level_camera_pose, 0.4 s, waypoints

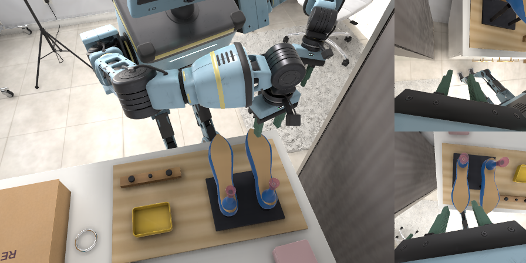R 157 592 436, 0 100 0, -89 0 -46, 52. L 316 696 707, -20 92 -32, -98 -20 4, 36. Base. Camera 878, -4 81 59, 100 5 0
R539648359500600500411500454052 L579674427480592468402480504036 B500500500

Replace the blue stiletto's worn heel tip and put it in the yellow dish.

R541663332500600499411500455052 L568665391473573437406493533036
